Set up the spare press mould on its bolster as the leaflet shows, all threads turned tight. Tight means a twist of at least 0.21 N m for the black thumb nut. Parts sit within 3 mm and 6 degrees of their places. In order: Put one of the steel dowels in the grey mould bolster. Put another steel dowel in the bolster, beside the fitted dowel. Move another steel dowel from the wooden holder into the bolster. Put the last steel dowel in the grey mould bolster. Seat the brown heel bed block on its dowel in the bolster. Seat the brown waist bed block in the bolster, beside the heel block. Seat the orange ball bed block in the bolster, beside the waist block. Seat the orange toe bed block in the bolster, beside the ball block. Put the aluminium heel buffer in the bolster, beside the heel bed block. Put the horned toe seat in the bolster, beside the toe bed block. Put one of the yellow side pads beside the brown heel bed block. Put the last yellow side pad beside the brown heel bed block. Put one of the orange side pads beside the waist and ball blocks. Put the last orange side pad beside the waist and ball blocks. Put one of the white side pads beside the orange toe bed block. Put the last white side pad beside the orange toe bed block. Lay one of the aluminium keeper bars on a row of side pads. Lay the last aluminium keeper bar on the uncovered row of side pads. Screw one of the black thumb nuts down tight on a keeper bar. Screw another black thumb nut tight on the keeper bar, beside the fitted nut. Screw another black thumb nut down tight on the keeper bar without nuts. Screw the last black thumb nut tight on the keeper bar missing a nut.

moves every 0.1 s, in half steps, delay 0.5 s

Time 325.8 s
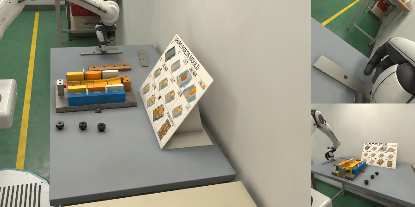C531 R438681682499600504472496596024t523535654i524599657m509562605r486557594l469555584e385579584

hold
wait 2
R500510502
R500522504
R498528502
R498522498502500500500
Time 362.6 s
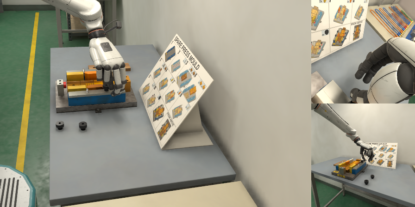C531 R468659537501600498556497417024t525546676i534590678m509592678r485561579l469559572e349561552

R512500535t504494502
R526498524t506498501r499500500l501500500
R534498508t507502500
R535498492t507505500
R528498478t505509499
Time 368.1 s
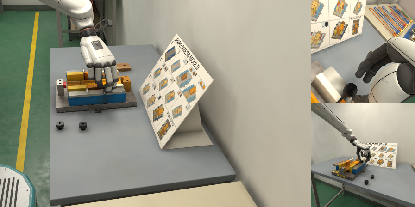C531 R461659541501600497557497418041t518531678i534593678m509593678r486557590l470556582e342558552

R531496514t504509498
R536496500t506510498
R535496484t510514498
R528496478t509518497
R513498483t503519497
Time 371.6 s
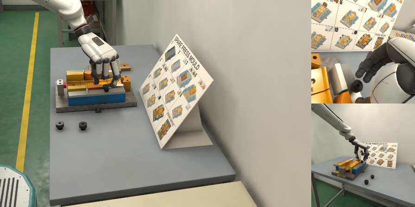C531 R461657547501600497589498454037t513536676i534593678m509594678r486557594l470555585e334554550

R498496496502468500500
R500498498502466498500
R500498498502464498500
R500496496502464500500
R500496498502460500500
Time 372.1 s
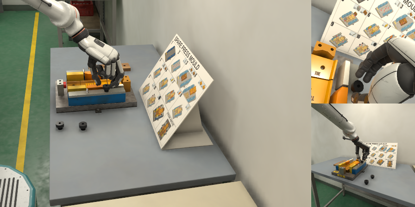C531 R461657547502600499600498494034t521539677i534593678m509594678r486557594l470555585e331553546

R500498498502454500500
R500498498504448500500
R500500498504448500500
R500506496502466500500
R500512498
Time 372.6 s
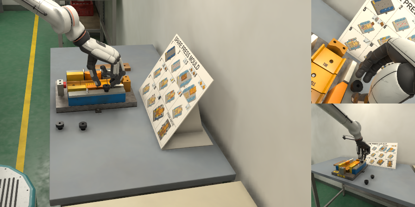C531 R461657547502600500596498527034t521539677i534593678m509594678r486557594l470555585e334554543

R500514500
R498512500
R498506500
hold
hold
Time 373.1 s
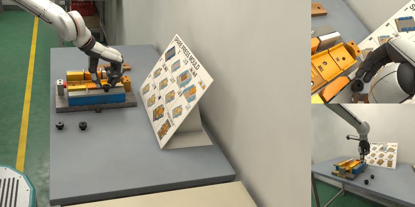C531 R461658547502600501578497562034t521539677i534593678m509594678r486557594l470555585e342558539

Rt500504500i500495500m500494500
hold
Rt500504500i500495500m500494500
Rt500504500i500499500m500494500
Rt500504500m500499500
Rt500501500m500500499
Rt501512496i499492498m499492496r500500498l500501498
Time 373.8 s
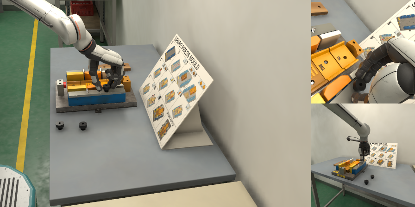C531 R461660547502600502579497562028t521541677i534591678m509590678r486557594l470555585e343558539

Rt503526491i497485495m499484493r500500496l500500496
Rt504536486i497480493m499479491r500500496l501501496
Rm499481491r500500496l501501496
R496498500500514500500r500500496l501501496
R496498500500540500500r500501496
R496500500500552500500r500501496l500501497
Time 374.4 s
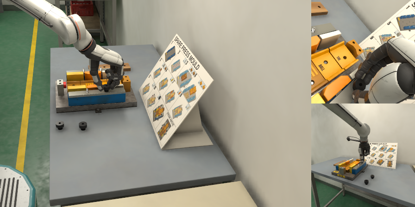C531 R461660547502600502579497562022t521545676i534589678m509587678r486557593l470555584e343558539

R496500500498550500500t507535486r500501496l500501497
R496498500498544500500
R496498500498540498500t510535486m499479491r499501497l500501497
R496498500498536498500
R496498500498534500500t512534486r499502498l500501498
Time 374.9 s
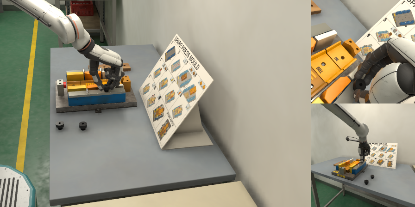C531 R461660547502600502589497546018t518547676i535586678m509586678r486557586l470557577e339556541

R498498500498534500500
R498498500498534500500
R496498500498534500500t514535486r500502499
R496498500500536502500
R498498500500536502500t516535486m497477489
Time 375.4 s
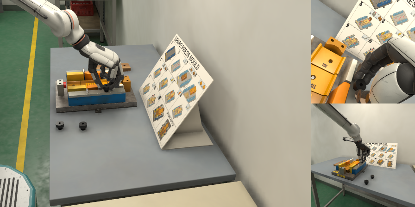C531 R461660547503600501599497513018t516547675i535585677m510588678r486558581l469559573e334554544

R498498498498530500500
hold
Rt518535486i495484494m498479490
hold
hold
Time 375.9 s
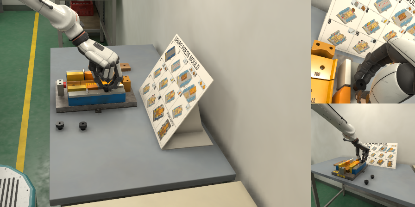C531 R461660547502600500598498482018t515547675i535584677m511589679r486561580l469559572e332554547

hold
Rt519536486i495483494m499481491
R498496500
Rt520536485
hold
Rt512535486i496482493
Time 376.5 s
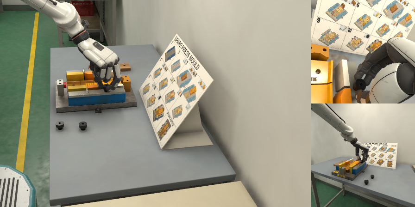C531 R461660547503600499595497470017t515548675i535585677m508585678r486561579l469559572e333554548

hold
R498496500500506500500
R498496500500526500500t508534486
R498498500500548500500
R498496500500540500500
R498496498500518500500
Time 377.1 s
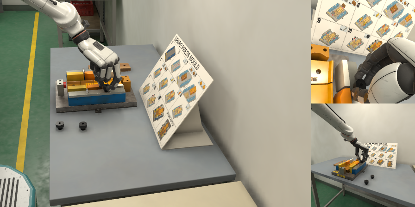C531 R461660547502600499595497470017t525548676i534586678m508585678r486561579l469559572e333554548

hold
hold
Rt509523492i498489496m500486494
Rt502505499i499497499m500496499
Rt500499500i500501500m500501500
